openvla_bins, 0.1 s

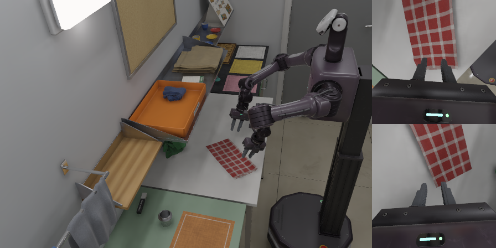R 297 30 1984, -22 89 39, -97 -15 -21, 30. L 331 171 1789, -27 69 67, 95 8 30, 30. Base. Camera 1324, -8 -80 -59

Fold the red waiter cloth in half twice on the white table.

130 128 126 127 140 130 80 121 128 128 130 140 130 79 128 128 128
